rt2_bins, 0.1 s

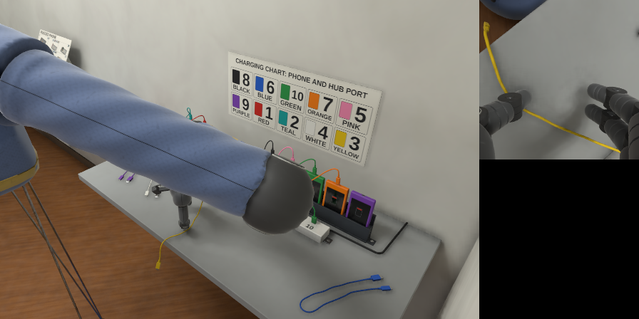R 511 -195 885, 15 22 -96, 55 79 26, 72, tips 0 -48 177, 15 46 178, -15 47 178. Base. Camera 35 -951 1661, 58 61 -54, 73 -69 1

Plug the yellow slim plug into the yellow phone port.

0 129 118 128 128 128 128 129 128 128 128 128 128 128 128 128 128 128 128 128
